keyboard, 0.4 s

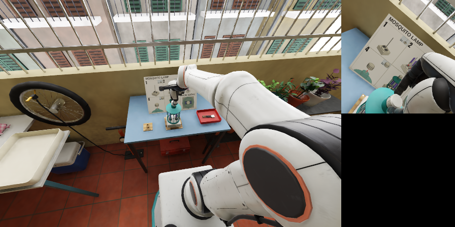R 20 505 546, -1 100 0, -22 0 97, 13, tips 21 43 176, 22 91 177, 10 64 89, -14 61 80, -31 59 72. Base. Head -9 49. Camera 1615, 0 75 66, 100 0 0

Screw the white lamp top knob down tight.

> a1 s1 e18 x13
